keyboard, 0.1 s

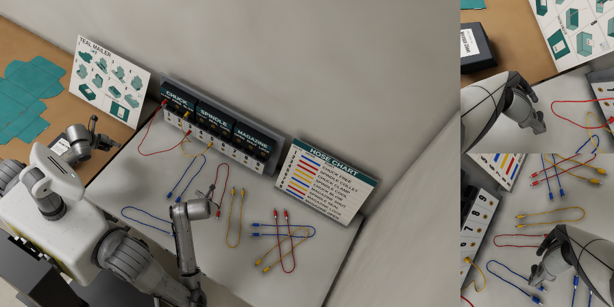R 17 1586 807, -34 55 77, 68 71 -21, 11, tips 16 31 122, 18 70 123, 7 47 80, -11 43 71. L -358 1584 1036, 84 54 5, 49 -71 -51, 11, tips 17 -31 122, 18 -70 123, 7 -47 80, -11 -43 71. Base. Camera 1715, 7 84 54, 100 -8 0

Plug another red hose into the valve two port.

R> s1 x1 L> s1 x1 B 6 -22 0.0
